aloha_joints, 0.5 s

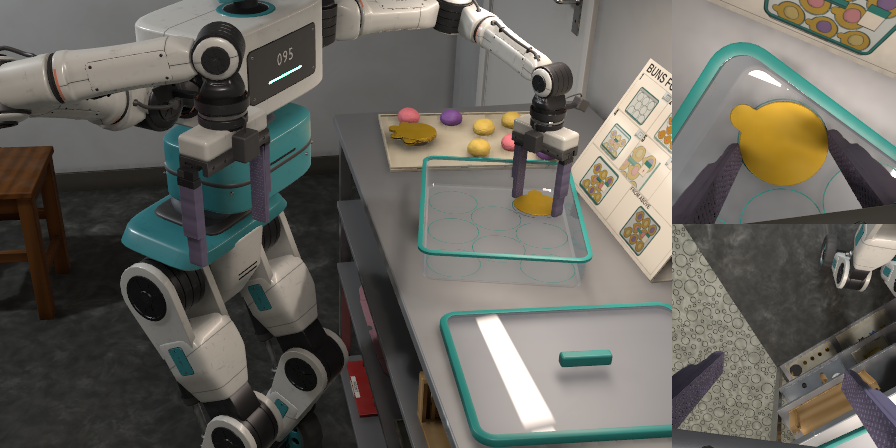R joints 2 110 20 116 -62 100 -148, 324 -391 271, 0 0 -100, 0 100 0, 128. L joints 86 59 -99 85 89 -78 -83, 498 380 19, 0 0 -100, 94 -34 0, 93. Torso joints 334. Base. Camera 1018 -1239 901, -46 74 -49, 85 53 0
[1.497, 1.023, -1.721, 1.486, 1.554, -1.356, -1.452, 0.73, 0.038, 1.913, 0.343, 2.029, -1.089, 1.739, -2.588, 1.00, 0.334, 0.000, 0.000, 0.000]

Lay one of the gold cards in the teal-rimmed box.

[1.500, 1.025, -1.718, 1.489, 1.554, -1.360, -1.452, 0.85, 0.038, 1.913, 0.343, 2.029, -1.089, 1.739, -2.588, 1.00, 0.334, 0.000, 0.000, 0.000]
